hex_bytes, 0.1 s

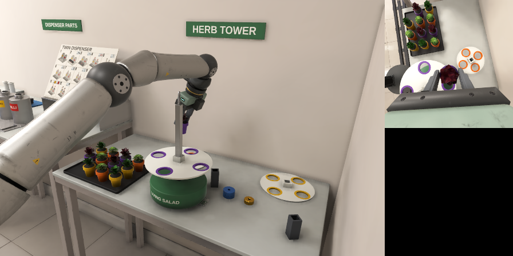R -30 322 931, -34 91 24, 58 0 82, 46. Base. Camera 560, 1 35 94, 100 -2 0

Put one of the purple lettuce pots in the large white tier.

7297D583A8207F57A7A16800800800
